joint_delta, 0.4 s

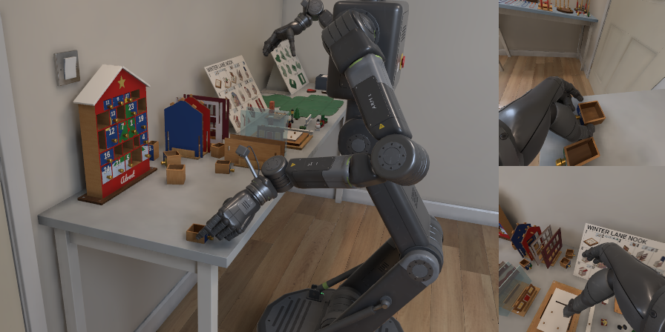R joints 3 61 33 99 90 -89 11, 381 -461 338, 0 50 -86, 100 0 0, 96, tips 15 -12 123, 21 106 124, 4 106 125, -13 107 122, -28 104 102. L joints -40 34 0 118 -34 -61 151, 268 450 30, 72 5 -69, 7 -100 0, 33, tips 15 -14 124, 15 -80 126, 7 -44 74, -10 -40 66, -21 -39 60. Torso joints 375. Base. Camera -179 1388 587, 32 -88 -35, -94 -35 3

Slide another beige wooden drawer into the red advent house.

L506485502485492515495479t500494500i500510500m500500500r500500499l500500500 B500500500
